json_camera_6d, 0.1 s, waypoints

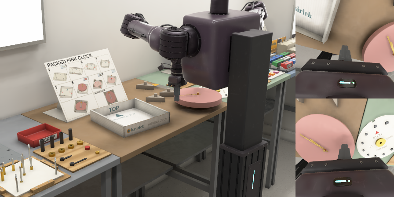R 282 -91 2359, -1 94 33, 47 -29 83, 0. L 141 0 2116, -1 94 33, 48 -29 83, 0. Base. Camera 802, 1 -94 -33
{"right": {"position": [0.282, -0.091, 2.359], "rotation": [-0.880, -0.164, 0.445, 0.475, -0.292, 0.830], "gripper": 0.000}, "left": {"position": [0.141, 0.000, 2.116], "rotation": [-0.878, -0.170, 0.447, 0.478, -0.288, 0.830], "gripper": 0.000}, "base": [0.000, 0.000, 0.000]}

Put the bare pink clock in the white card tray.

{"right": {"position": [0.283, -0.091, 2.360], "rotation": [-0.875, -0.169, 0.454, 0.484, -0.289, 0.826], "gripper": 0.000}, "left": {"position": [0.142, 0.000, 2.116], "rotation": [-0.878, -0.171, 0.447, 0.479, -0.284, 0.831], "gripper": 0.000}, "base": [0.003, -0.012, -0.014]}
